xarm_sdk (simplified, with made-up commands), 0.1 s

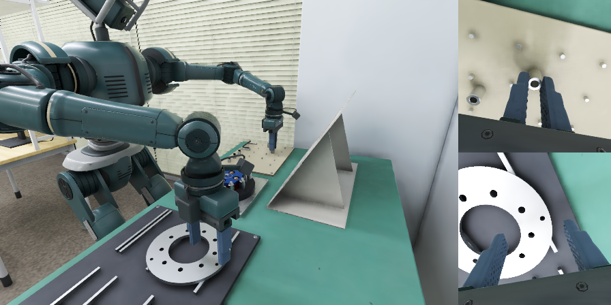R 576 -284 54, 0 0 -100, 97 -26 0, 65. L 491 342 30, 0 0 -100, 0 -100 0, 15. Base. Camera 780 -574 363, -44 82 -35, 89 46 -3
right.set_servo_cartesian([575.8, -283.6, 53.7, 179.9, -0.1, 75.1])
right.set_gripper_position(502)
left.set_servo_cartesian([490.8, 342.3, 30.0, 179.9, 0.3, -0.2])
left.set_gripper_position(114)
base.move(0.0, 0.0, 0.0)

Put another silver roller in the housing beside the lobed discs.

right.set_servo_cartesian([575.8, -283.7, 53.7, 179.9, -0.1, 75.1])
left.set_servo_cartesian([491.0, 337.3, 61.3, 179.8, 0.2, -0.1])
left.set_gripper_position(60)
base.move(0.0, -0.1, 0.0)
